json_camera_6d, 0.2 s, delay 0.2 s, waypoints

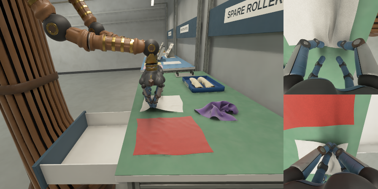R 62 50 773, 7 95 30, -63 -19 75, 6, tips 0 -6 182, 6 7 182, 2 20 174, -8 5 183. L 88 -29 1009, 8 92 39, -77 30 -56, 65, tips 0 43 179, 42 -1 179, 1 -42 179, -43 -1 179. Base. Camera 1186, -7 -94 -34
{"right": {"position": [0.062, 0.050, 0.773], "rotation": [-0.775, 0.244, -0.583, -0.628, -0.195, 0.753], "gripper": 0.006, "thumb": [0.000, -0.006, 0.182], "index": [0.006, 0.007, 0.182], "middle": [0.002, 0.020, 0.174], "ring": [-0.008, 0.005, 0.183]}, "left": {"position": [0.088, -0.029, 1.009], "rotation": [0.632, 0.259, -0.730, -0.771, 0.304, -0.560], "gripper": 0.065, "thumb": [0.000, 0.043, 0.179], "index": [0.042, -0.001, 0.179], "middle": [0.001, -0.042, 0.179], "ring": [-0.043, -0.001, 0.179]}, "base": [0.000, 0.000, 0.000]}

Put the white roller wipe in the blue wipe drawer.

{"right": {"position": [0.062, 0.050, 0.774], "rotation": [-0.775, 0.243, -0.583, -0.628, -0.195, 0.753], "gripper": 0.000, "thumb": [0.000, 0.012, 0.171], "index": [-0.019, 0.000, 0.168], "middle": [0.000, 0.013, 0.171], "ring": [0.020, 0.000, 0.168]}, "left": {"position": [0.089, -0.026, 1.014], "rotation": [0.632, 0.260, -0.730, -0.771, 0.304, -0.560], "gripper": 0.063, "thumb": [0.000, 0.042, 0.179], "index": [0.041, 0.000, 0.179], "middle": [0.000, -0.041, 0.179], "ring": [-0.042, 0.000, 0.179]}, "base": [0.000, 0.000, 0.000]}
